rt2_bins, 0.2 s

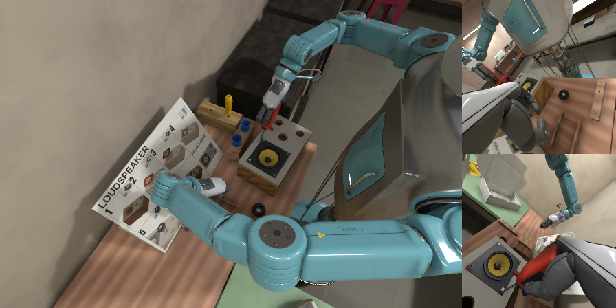R 415 -105 1070, 8 6 -100, 34 94 8, 35, tips 15 19 124, 20 69 125, 4 70 125. L 501 201 1004, 0 0 -100, 63 78 0, 5, tips 17 -33 107, 18 -61 108, 6 -44 74. Base. Camera 378 436 1734, 15 -48 -87, -95 -30 0

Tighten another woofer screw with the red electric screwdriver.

0 128 128 127 128 129 124 201 128 128 128 128 128 128 128 128 128 128 128 128 128 128 128 243 128 128 128 128 128 128 128 128 128 128 128 128
